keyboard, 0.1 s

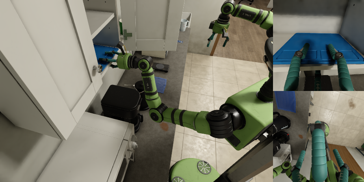R 500 562 946, 0 100 0, 88 0 47, 102. L -179 501 715, -93 11 34, 25 -49 84, 60. Camera 1966, -2 73 69, 100 2 0

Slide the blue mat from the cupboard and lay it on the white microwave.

-
